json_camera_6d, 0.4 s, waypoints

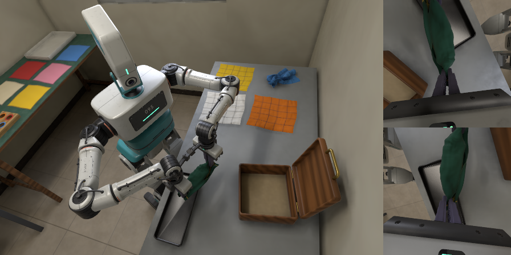R -41 290 997, 13 61 79, 74 47 -48, 6. L 86 166 1071, 13 61 79, -74 -47 49, 7. Base. Camera 1052, -15 -62 -77
{"right": {"position": [-0.041, 0.290, 0.997], "rotation": [0.662, -0.642, 0.386, 0.738, 0.470, -0.484], "gripper": 0.006}, "left": {"position": [0.086, 0.166, 1.071], "rotation": [-0.664, 0.642, -0.384, -0.736, -0.471, 0.486], "gripper": 0.007}, "base": [0.000, 0.000, 0.000]}

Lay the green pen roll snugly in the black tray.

{"right": {"position": [-0.096, 0.356, 0.966], "rotation": [0.454, -0.736, 0.502, 0.862, 0.506, -0.038], "gripper": 0.005}, "left": {"position": [-0.010, 0.213, 1.062], "rotation": [-0.452, 0.739, -0.499, -0.864, -0.503, 0.038], "gripper": 0.005}, "base": [0.000, 0.000, 0.000]}
